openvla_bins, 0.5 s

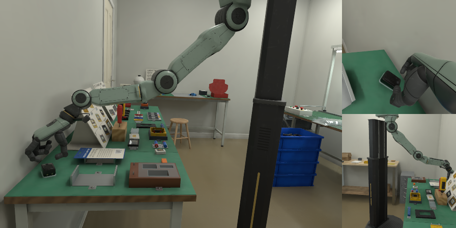R -461 176 871, -10 98 16, -80 2 -60, 28, tips 22 24 129, 22 89 131, 8 53 90, -14 48 79. Base. Camera 410, 6 -98 -19

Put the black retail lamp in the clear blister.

129 150 123 129 131 128 62 128 128 128 128 128 128 128 128 128 128 128 128 128 128 128
